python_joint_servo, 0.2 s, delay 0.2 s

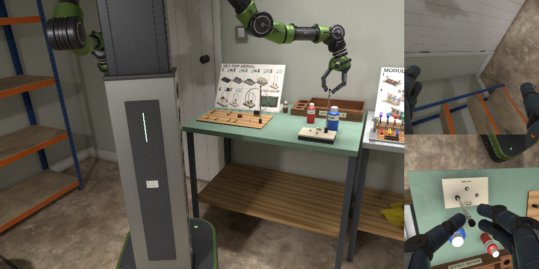R joints 80 33 52 -20 -68 -142, 154 -790 986, 1 27 -96, 42 87 25, 15, tips 0 -16 146, 12 16 146, -12 16 146. L joints 2 -50 137 1 -67 -2, 315 221 1081, 87 0 -50, -50 0 -87, 126, tips 0 75 145, 12 -74 147, -12 -74 147. Torso joints 836. Base. Camera -1258 -238 1367, 93 3 -37, 1 -100 -6
right.servo_j([1.394, 0.581, 0.907, -0.353, -1.187, -2.481])
right.gripper.move(0.015)
right.move_thumb(0.000, -0.016, 0.146)
right.move_index(0.012, 0.016, 0.146)
right.move_middle(-0.012, 0.016, 0.146)
left.servo_j([0.029, -0.872, 2.393, 0.012, -1.173, -0.033])
left.gripper.move(0.126)
left.move_thumb(0.000, 0.075, 0.145)
left.move_index(0.012, -0.074, 0.147)
left.move_middle(-0.012, -0.074, 0.147)
torso.move(0.836)
base.move(0.000, 0.000, 0.000)

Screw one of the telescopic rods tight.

right.servo_j([1.397, 0.552, 0.955, -0.243, -1.111, -2.796])
left.servo_j([0.028, -0.872, 2.393, 0.012, -1.173, -0.031])
